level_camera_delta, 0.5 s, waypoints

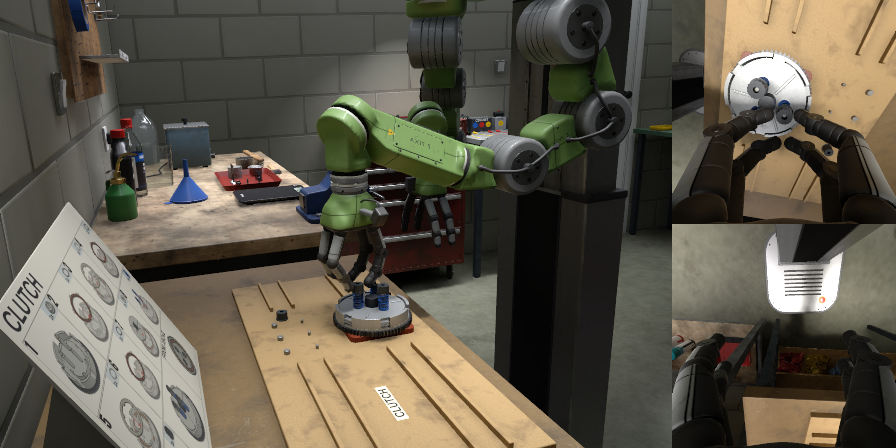R 197 374 1284, 0 100 0, 38 0 -93, 126, tips 18 -74 147, 18 74 147, -18 74 147, -18 -74 147. L 14 338 901, 0 100 0, -85 0 -52, 21, tips 18 18 146, 18 -19 146, -18 -10 144, -18 8 144. Base. Camera 430, -1 26 97, 100 4 0

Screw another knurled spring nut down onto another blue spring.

R500500500 L492500492500427500502t501502500i500500500m500491502r500511502 B500500500
